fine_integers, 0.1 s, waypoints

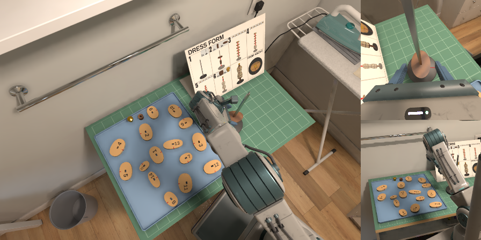R 502 -272 115, -40 -54 -74, -80 59 0, 73. Camera 432 135 893, 26 -29 -92, -74 -68 1
50185,-27164,11524,11057,-21885,4224,7255

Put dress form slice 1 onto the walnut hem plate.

52788,-22376,13728,14193,-21391,3842,7255
